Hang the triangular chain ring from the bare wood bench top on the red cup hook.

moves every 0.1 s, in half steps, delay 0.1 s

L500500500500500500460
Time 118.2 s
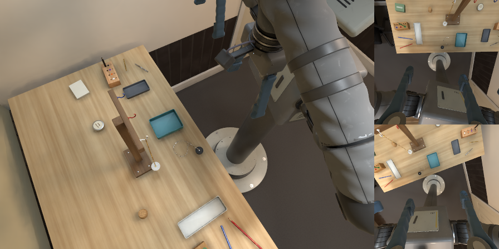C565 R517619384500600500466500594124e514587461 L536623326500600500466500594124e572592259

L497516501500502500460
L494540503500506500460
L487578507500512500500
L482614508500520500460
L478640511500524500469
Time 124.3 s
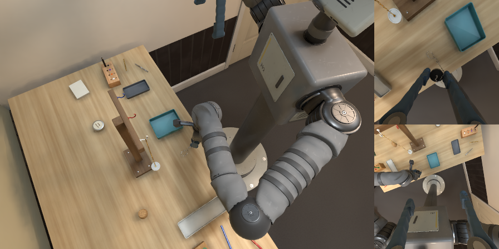C565 R517619384500600500466500594124e514587461 L513733338491599505522497598035e541652256

L473348512510486510500
L484348509510486510500
L493348505510486510500
L492348502510484510500
L488348500510484510500
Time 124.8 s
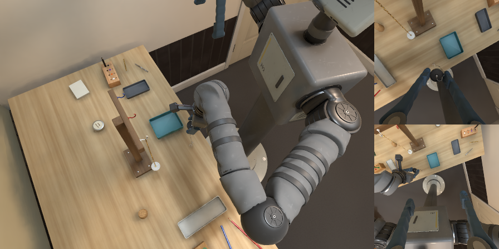C565 R517619384500600500466500594124e514587461 L508701340482598510512492599035e545636254

L479348497510484510500e524436497
L471346495510486510500e524438502
L463346493510486510500e521440507
L455346491510486510500
L444348490510486510500
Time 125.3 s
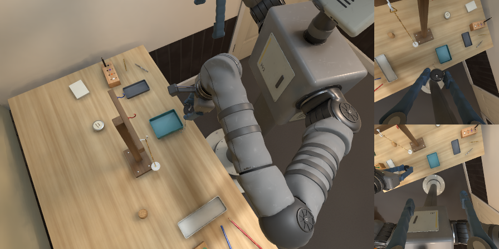C565 R517619384500600500466500594124e514587461 L503669340473595515502485599035e550623253

L434348487510486510500
L428348486512486511500
L424346486512486511500
L424346486512486511500
L425346486512486511500
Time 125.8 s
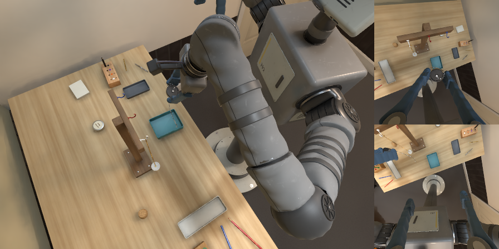C565 R517619384500600500466500594124e514587461 L490638337466592520493477597035e552610258

L432346488514484512500
L440348488514484512500
L450352491512486511500
L458360493512488511500
L467382493510490510500
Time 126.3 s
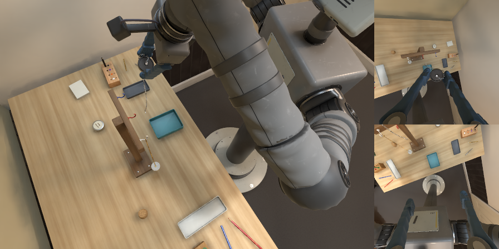C565 R517619384500600500466500594124e514587461 L476606335458587524486467593035e553596270

L475408495507490508500
L484444496
L492472498503496504500
L498490499
hold
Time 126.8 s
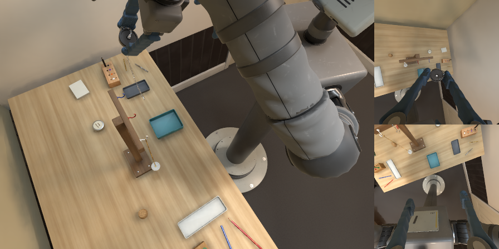C565 R517619384500600500466500594124e514587461 L472589334453584526482462591035e554588279

hold
hold
hold
hold
hold
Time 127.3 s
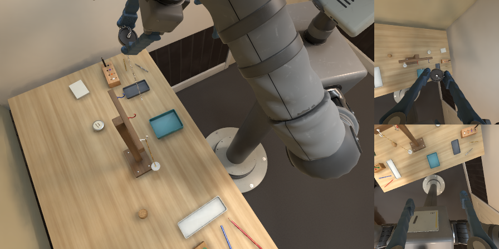C565 R517619384500600500466500594124e514587461 L472588334452584526482461590035e554588278

hold
hold
hold
hold
hold
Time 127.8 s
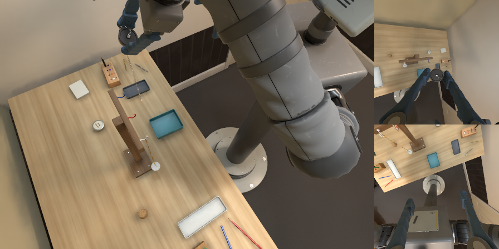C565 R517619384500600500466500594124e514587461 L472588334452584526482461590035e554588278

hold
hold
hold
hold
hold
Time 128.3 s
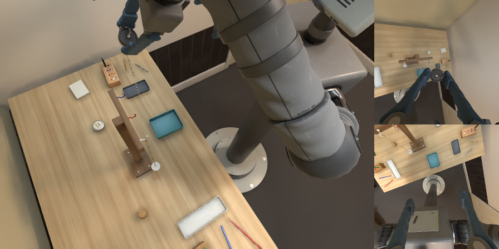C565 R517619384500600500466500594124e514587461 L472588334452584526482461590035e554588278

hold
hold
hold
hold
hold
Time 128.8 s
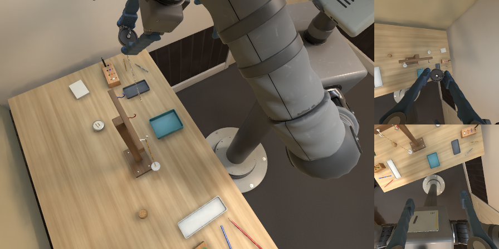C565 R517619384500600500466500594124e514587461 L472588334452584526482461590035e554588278

hold
hold
hold
hold
L489506492
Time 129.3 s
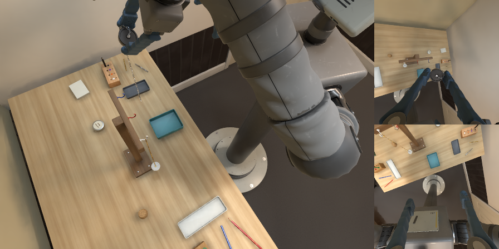C565 R517619384500600500466500594124e514587461 L472588334452584526482461590035e554588278

L480510482
L472516476
L471516473
L471516475
L471516475
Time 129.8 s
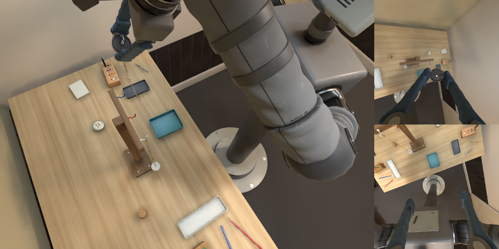C565 R517619384500600500466500594124e514587461 L468590331452584527482461590035e552589278

L470516472
L473516474
L481516480
L490514490
L495512497
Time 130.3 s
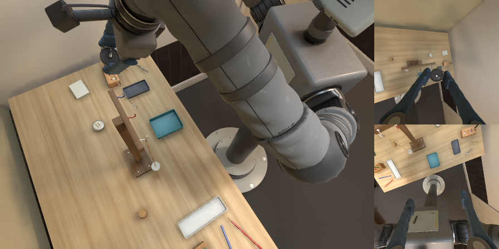C565 R517619384500600500466500594124e514587461 L462594325452584527482461590035e551592277

L498510499
L500508500
L500508500
L501510503
L503510504
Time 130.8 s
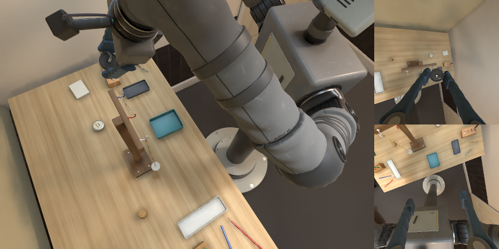C565 R517619384500600500466500594124e514587461 L462596325452584526482461590035e550593276

L508510507
L513508509
L511506508
hold
hold
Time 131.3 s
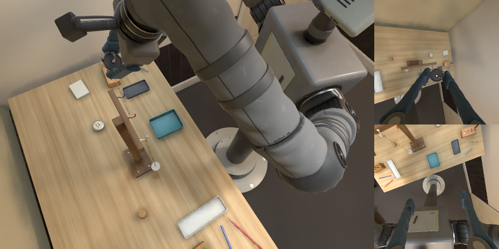C565 R517619384500600500466500594124e514587461 L463598326452584526482461590035e551594274

hold
hold
hold
hold
hold
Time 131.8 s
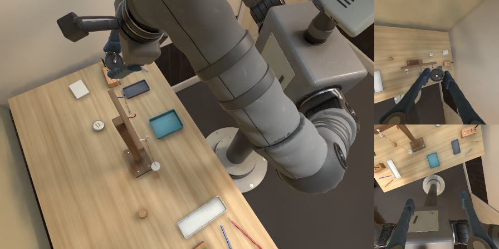C565 R517619384500600500466500594124e514587461 L463598327452584526482461590035e551594274

hold
hold
hold
hold
hold
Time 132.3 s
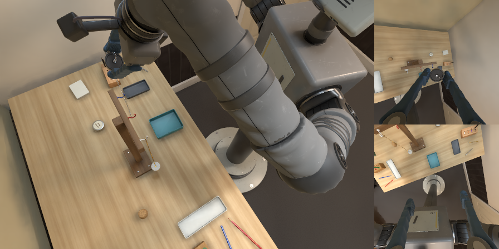C565 R517619384500600500466500594124e514587461 L463598327452584526482461590035e551594274

hold
hold
L505498503
L511498508
L518498510e500504496
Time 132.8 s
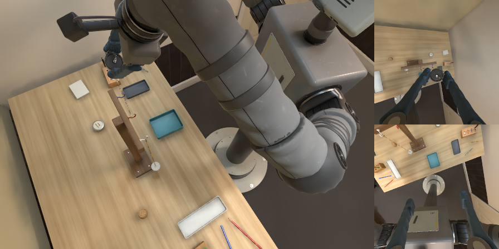C565 R517619384500600500466500594124e514587461 L464598327452584526482461590035e551594274

L519500508
L518500505
L514500503
L513500505
L511502504
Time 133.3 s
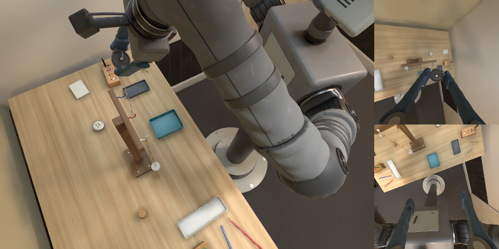C565 R517619384500600500466500594124e514587461 L467598328452584526482461590035e551595272

L511504504
L513504505
L514508508
L516510509
L518514510
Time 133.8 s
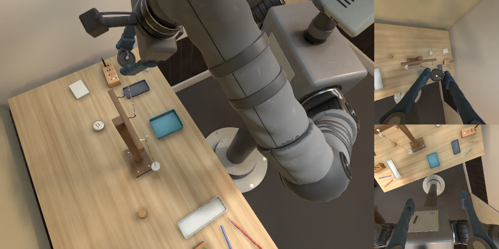C565 R517619384500600500466500594124e514587461 L470598329452584526482461590035e552595271

L518518510
L521524512
L523526512
L517520511
hold
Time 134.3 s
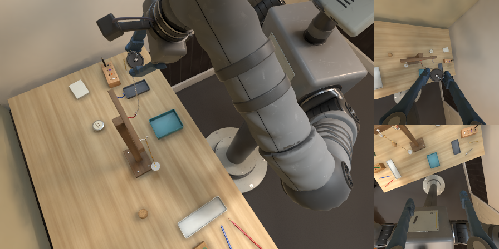C565 R517619384500600500466500594124e514587461 L473602331452584526482461590035e553597267

hold
hold
hold
hold
hold
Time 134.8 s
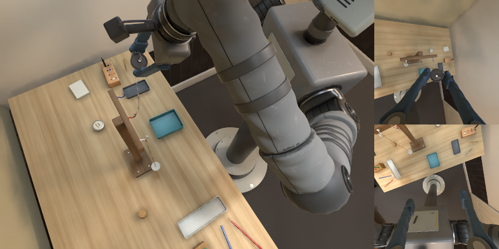C565 R517619384500600500466500594124e514587461 L475604332452584526482461590035e553598267

hold
hold
hold
hold
hold
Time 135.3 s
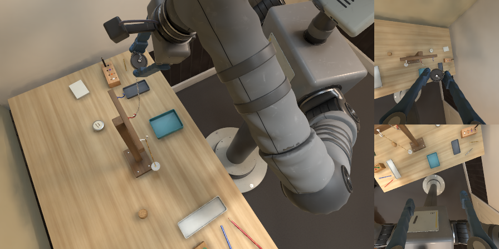C565 R517619384500600500466500594124e514587461 L475604332452584526482461590035e553598267

hold
hold
hold
hold
hold
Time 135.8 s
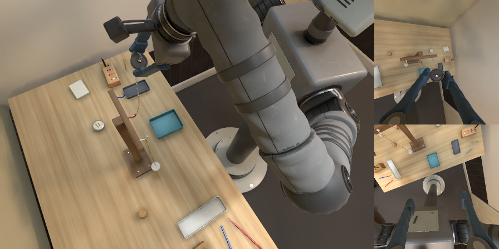C565 R517619384500600500466500594124e514587461 L475604332452584526482461590035e553598267

hold
hold
hold
hold
hold
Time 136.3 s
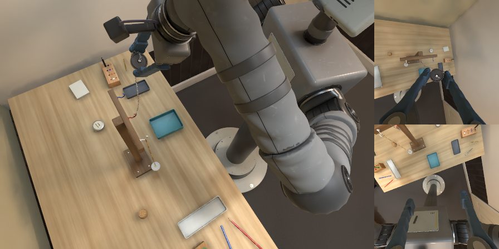C565 R517619384500600500466500594124e514587461 L475604332452584526482461590035e553598267

hold
hold
hold
hold
hold
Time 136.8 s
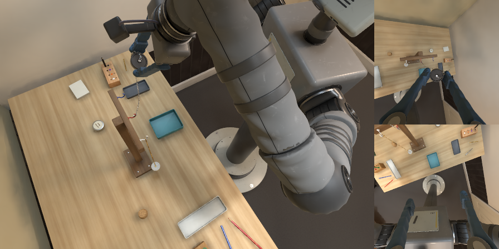C565 R517619384500600500466500594124e514587461 L475604332452584526482461590035e553598267

hold
hold
hold
hold
hold
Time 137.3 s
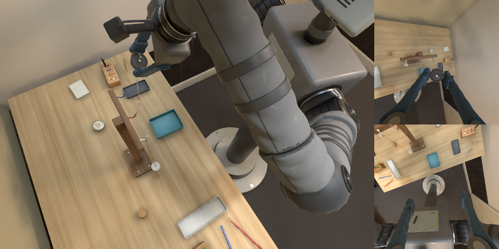C565 R517619384500600500466500594124e514587461 L475604332452584526482461590035e553598267

hold
hold
hold
hold
hold
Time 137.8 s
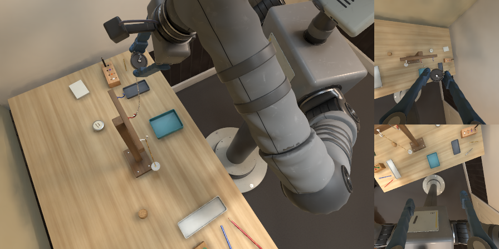C565 R517619384500600500466500594124e514587461 L475604332452584526482461590035e553598267

hold
hold
hold
hold
hold
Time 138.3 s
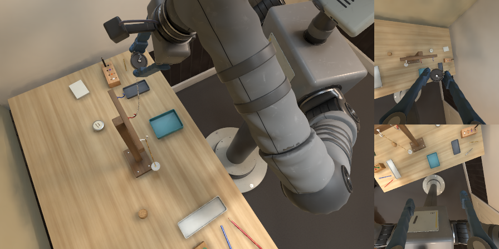C565 R517619384500600500466500594124e514587461 L475604332452584526482461590035e553598267

hold
hold
hold
hold
hold
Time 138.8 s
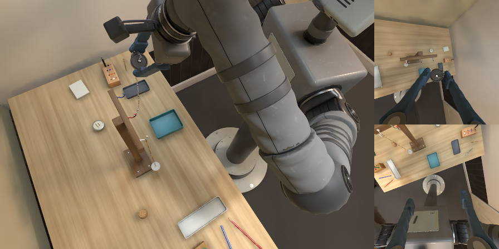C565 R517619384500600500466500594124e514587461 L475604332452584526482461590035e553598267

hold
hold
hold
hold
hold
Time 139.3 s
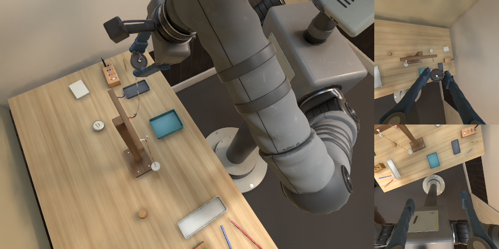C565 R517619384500600500466500594124e514587461 L475604332452584526482461590035e553598267

hold
hold
hold
hold
hold
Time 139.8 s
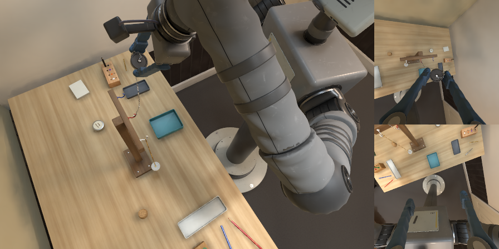C565 R517619384500600500466500594124e514587461 L475604332452584526482461590035e553598267

hold
hold
hold
hold
hold
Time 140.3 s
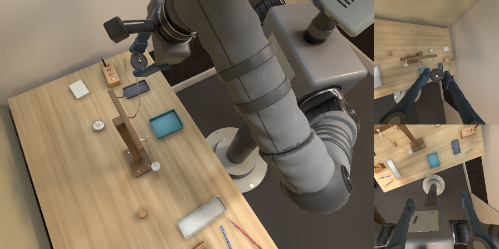C565 R517619384500600500466500594124e514587461 L475604332452584526482461590035e553598267

hold
hold
hold
hold
hold
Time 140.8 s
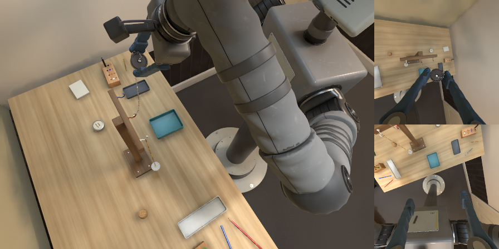C565 R517619384500600500466500594124e514587461 L475604332452584526482461590035e553598267

hold
hold
hold
hold
hold
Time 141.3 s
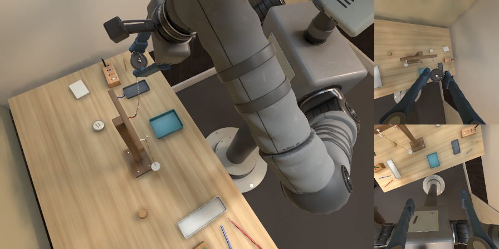C565 R517619384500600500466500594124e514587461 L475604332452584526482461590035e553598267

hold
hold
hold
hold
hold
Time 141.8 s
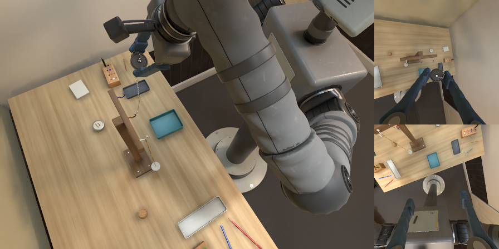C565 R517619384500600500466500594124e514587461 L475604332452584526482461590035e553598267

hold
hold
hold
hold
hold
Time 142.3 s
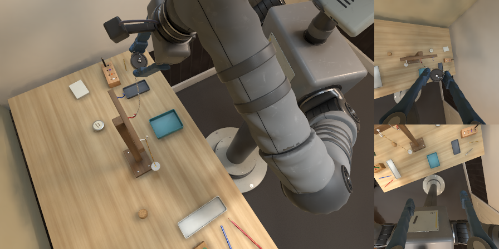C565 R517619384500600500466500594124e514587461 L475604332452584526482461590035e553598267

hold
hold
hold
hold
hold
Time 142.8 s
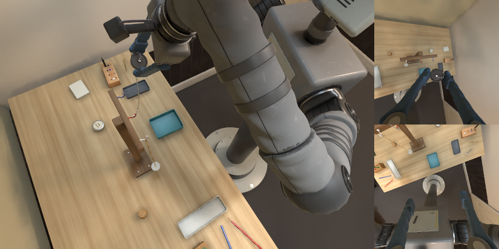C565 R517619384500600500466500594124e514587461 L475604332452584526482461590035e553598267

hold
hold
hold
hold
hold
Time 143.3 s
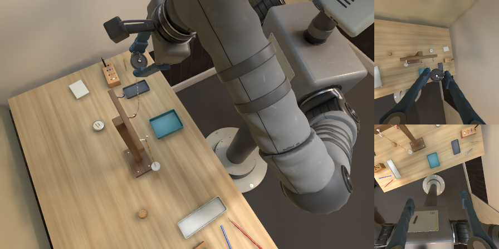C565 R517619384500600500466500594124e514587461 L475604332452584526482461590035e553598267

hold
hold
hold
hold
hold
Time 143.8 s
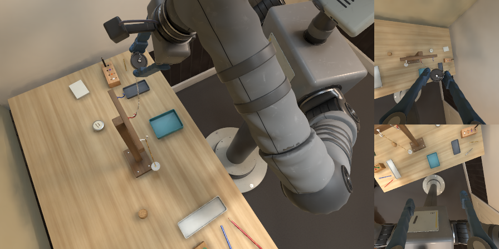C565 R517619384500600500466500594124e514587461 L475604332452584526482461590035e553598267

hold
hold
hold
hold
hold
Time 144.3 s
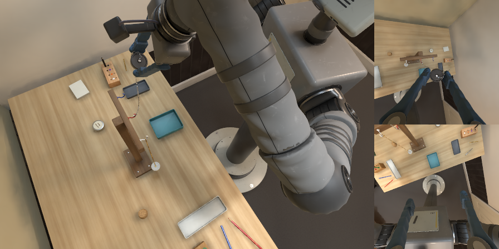C565 R517619384500600500466500594124e514587461 L475604332452584526482461590035e553598267

hold
hold
hold
hold
hold
